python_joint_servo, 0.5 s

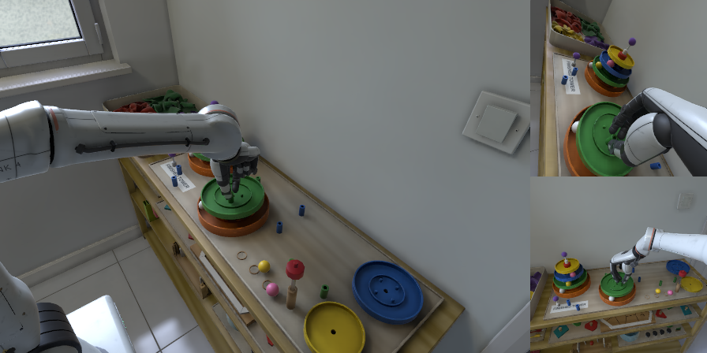R joints -7 -5 114 19 51 -70, 548 160 114, 1 0 -100, 71 71 1, 10, tips 22 50 176, 34 81 178, 8 81 178, -14 61 79, -31 60 72. Torso joints 348. Base. Camera 215 -412 663, 49 62 -61, 79 -61 2
arm.servo_j([-0.123, -0.087, 1.997, 0.326, 0.895, -1.215])
arm.gripper.move(0.010)
arm.move_thumb(0.022, 0.050, 0.176)
arm.move_index(0.034, 0.081, 0.178)
arm.move_middle(0.008, 0.081, 0.178)
arm.move_ring(-0.014, 0.061, 0.079)
arm.move_little(-0.031, 0.060, 0.072)
torso.move(0.348)
base.move(0.000, 0.000, 0.000)

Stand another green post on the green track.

arm.servo_j([0.067, -0.094, 1.946, 0.321, 1.076, -1.438])
arm.gripper.move(0.021)
arm.move_thumb(0.022, 0.045, 0.176)
arm.move_index(0.034, 0.087, 0.178)
arm.move_middle(0.008, 0.088, 0.178)
arm.move_ring(-0.014, 0.057, 0.091)
arm.move_little(-0.030, 0.056, 0.081)
